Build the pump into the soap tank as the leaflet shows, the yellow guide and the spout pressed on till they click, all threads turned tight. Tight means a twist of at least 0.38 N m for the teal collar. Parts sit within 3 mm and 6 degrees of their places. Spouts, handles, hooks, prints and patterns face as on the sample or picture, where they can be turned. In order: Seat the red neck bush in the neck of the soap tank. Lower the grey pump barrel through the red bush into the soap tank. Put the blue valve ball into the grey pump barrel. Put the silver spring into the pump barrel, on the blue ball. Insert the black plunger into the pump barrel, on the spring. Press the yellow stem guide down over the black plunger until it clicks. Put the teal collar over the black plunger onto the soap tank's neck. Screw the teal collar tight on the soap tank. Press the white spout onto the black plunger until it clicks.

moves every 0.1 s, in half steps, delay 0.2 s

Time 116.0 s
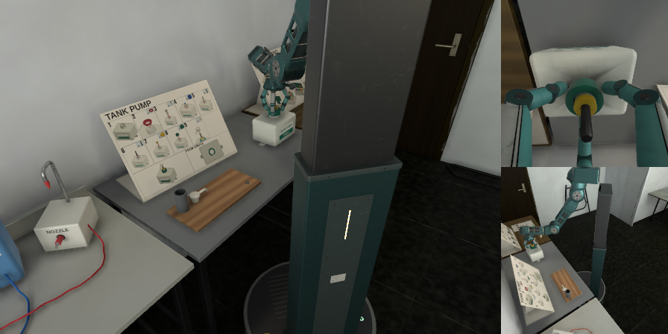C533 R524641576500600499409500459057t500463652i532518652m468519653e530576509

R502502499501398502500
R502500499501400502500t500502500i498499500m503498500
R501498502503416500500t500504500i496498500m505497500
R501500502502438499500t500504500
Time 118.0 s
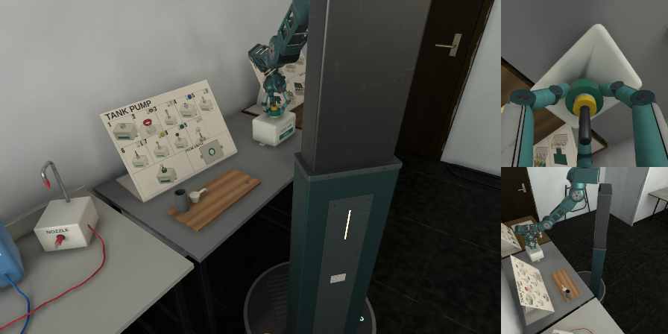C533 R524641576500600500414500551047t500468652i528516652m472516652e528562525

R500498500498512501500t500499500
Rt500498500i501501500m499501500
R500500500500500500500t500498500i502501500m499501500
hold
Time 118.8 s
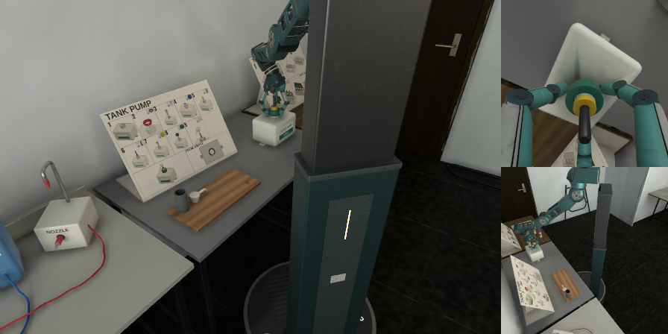C533 R524641576499600500420500560054t500464652i531518652m470518653e528558529

R499500498500410500500t500499500
R500500497502408499500t500499500
R500500500502408499500
R502502499500410500500
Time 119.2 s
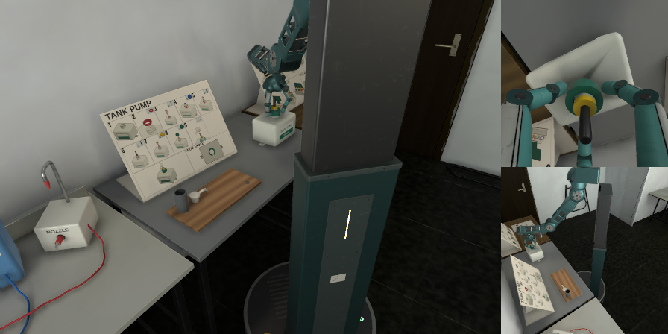C533 R524641576500600500401500488057t500463652i532518652m468518653e529573513

R500500500500408500500
R500500497501408502500
R500500497501410502500
R502500499500410500500
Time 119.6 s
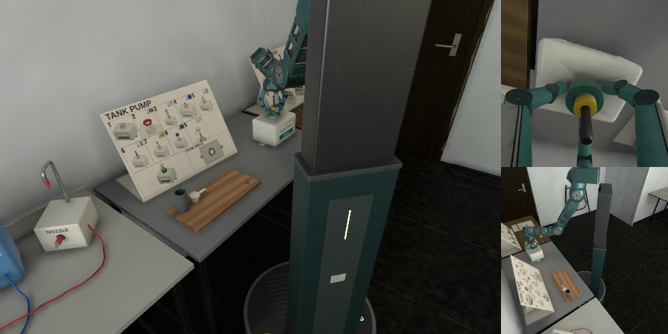C533 R524641576500600500431500428057t500463652i532519652m468518653e534581501

R502500499500412500500t500502500i498499500m503498500
R500500500500424500500t500504500i496498500m505497500
R501500502501440502500
R503500500501462502500t500504500i496498500m504498500
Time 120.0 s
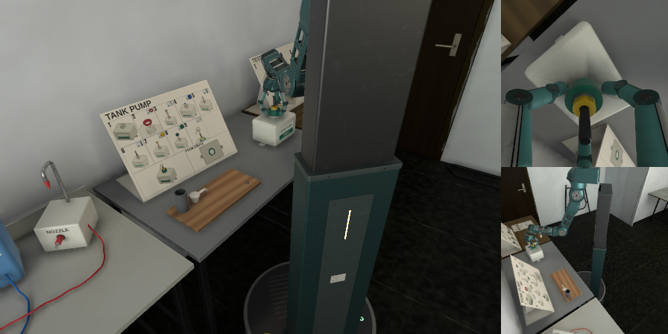C533 R524641576500600500487500401053t500464652i531518652m470517653e538585495

R502500499500488500500t500502500i497498499m503498499
R502502499499536498500t500508498i489494496m512493496
R499502498499578498500t500514495i482489492m519489491
R500502500500596500500t500516494i480488491m521488490
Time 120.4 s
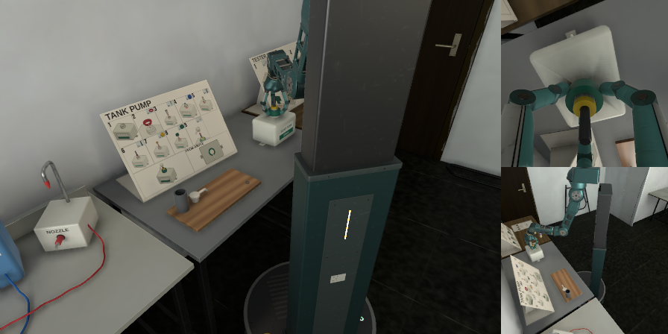C533 R524641576500600500493500400049t500466652i528516652m472516653e539585494

R500500500500600500500i481489492
R502500499500600500500
R502500499499600498500
R500500500499600498500m520488491
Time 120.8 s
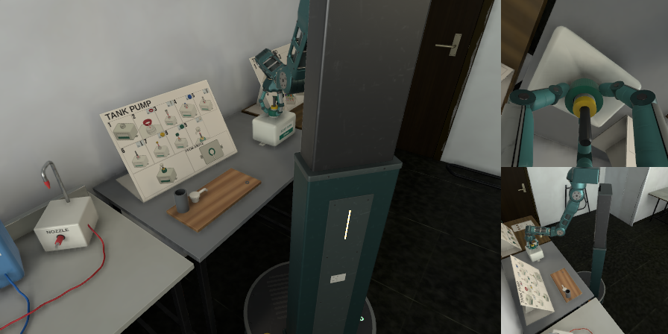C533 R524641576499600500428500430047t500467652i528516652m473515652e534581501

R502500499500600500500
R500500497500600500500
R500500497498600501500
R500500497498600501500
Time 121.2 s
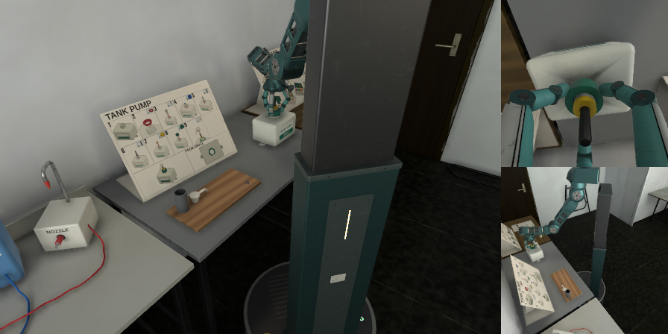C533 R524642576500600501400500498047t500467652i528516652m473515652e529573514

R500498497499594498500
R500498497499566498500
R500498497498534501500
R502498496500514500500
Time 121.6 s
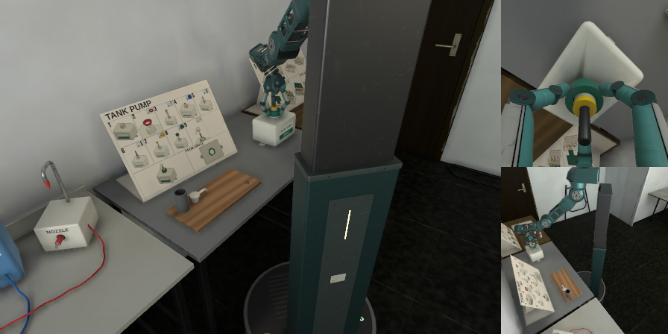C533 R524642576500600500418500557047t500467652i527516652m473515652e527561527

R502500496500506500500
Ri484490493m520487491
Rm520487491
R502498499500500500500i484490493m520487491
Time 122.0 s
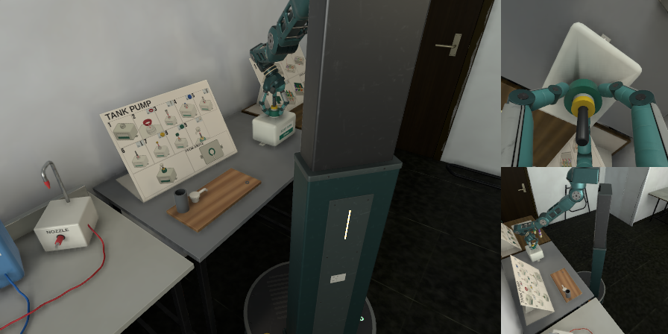C533 R524642576500600500421500561046t500467652i526515651m473516652e527559528

Rm519487491
Rt500517494m519487491
Ri484490493m519486491
R502498499500500500500i484490493m519486491
Ri484490493m519486491
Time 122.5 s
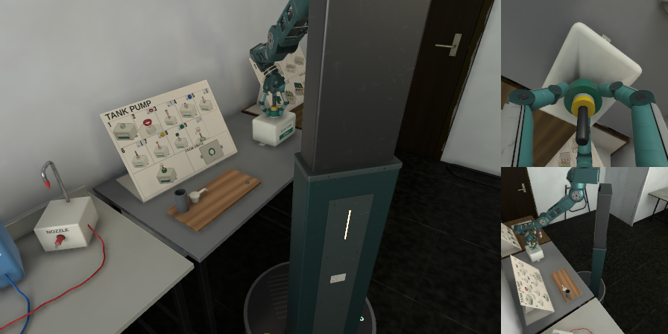C533 R524642576500600500420500560046t500467652i526515651m473516652e527559528

Ri484490493m519486491
Ri484490493m519486491
Rt500516495i485490494m518486492
Rt500508498i493495498m509493497
Rt500499500i500500501m500500501
Ri501500500m499500500
R502500499t500499500i501501500m499501500
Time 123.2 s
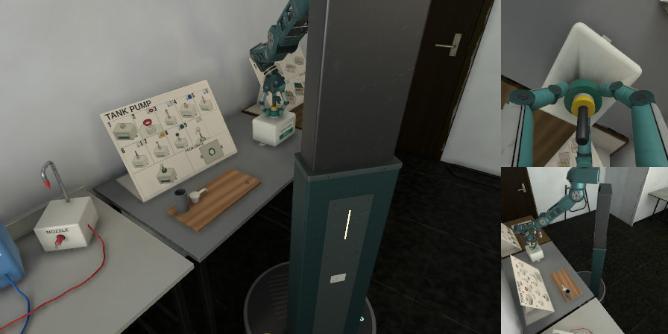C533 R524641576500600499419501559048t500466652i527516652m472516653e527559528

Rt500498500i502501499m499501499
Rt500497500i503501499m498501499
Rt500495500i506503500m495503499
Rt500497500m495503500
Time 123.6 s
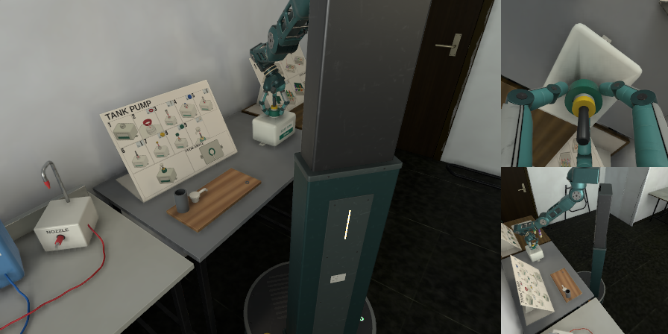C533 R524641576500600500420501560053t500463652i529517652m470518652e527559528

Rt500498500
hold
Ri501501500
hold
hold
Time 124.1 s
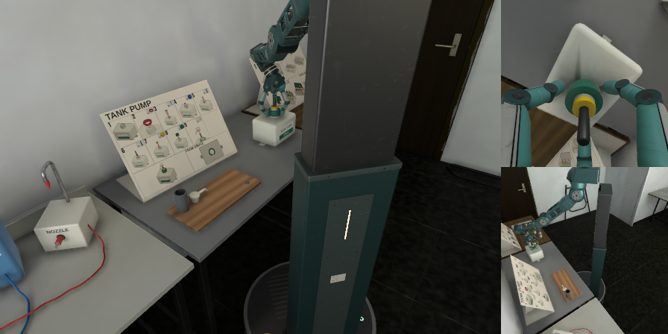C533 R524641576500600500420501560063t500460652i534520652m465520652e527559528

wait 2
R500496500
R502492499501498502500
R502488499501490502500
R502480499500480500500
R500472500500470500500
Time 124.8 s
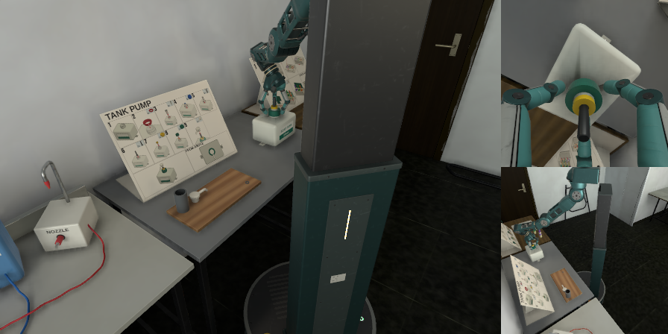C533 R524640576500600500419500559063t500460652i534520652m465520652e528561527

R500470500500466500500
R499468498500464500500
R499466498500462500500
R502468499499464498500
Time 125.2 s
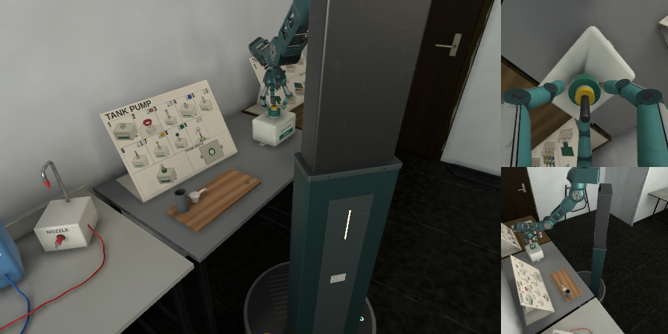C533 R524633576499600500407499536063t500460652i534520652m465520652e528568520

R500470500499466498500
R498474497500468500500
R496480491500472500500
R491486477500470500500
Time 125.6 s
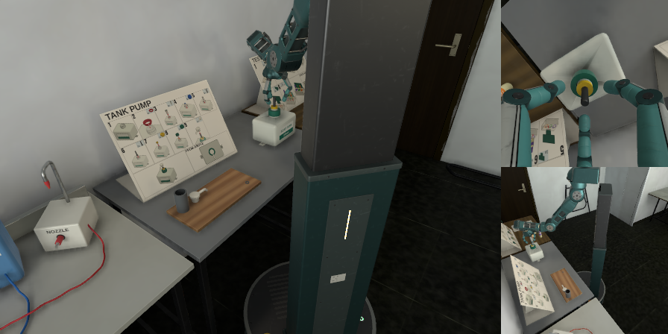C533 R524627575500600500401500510063t500460652i534520652m465520652e529572515

R485490461500466500500t500502500i498499500m502499500
R481492448500464500500t500505500i496498500m504498500
R479494442500464500500
R479498439500464500500t500502500m503498500
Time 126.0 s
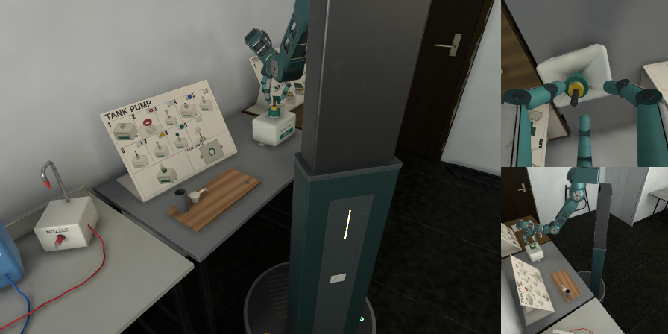C533 R522624569500600500401500489062t500461652i534519652m466520652e529576509

R478500440500464500500t500507498i490495497m510494497
R477500438500464500500t500502500i498499500m502499500
R477498438498464501500t500499501i501501501m499501501
R478500437498462501500
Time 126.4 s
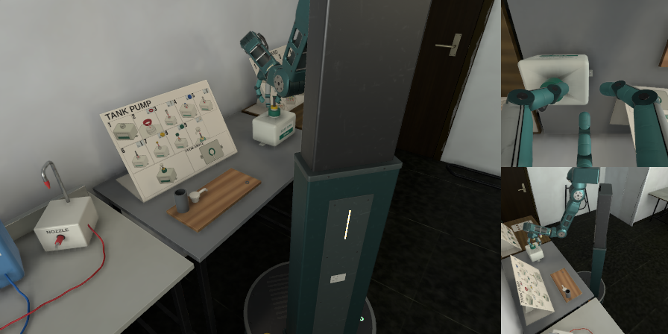C533 R516624554500600500409501459045t500468651i526515651m473515651e531585492

R478500437498462501500
R475500437500464500500
R473500436500464500500
R471500435498464501500
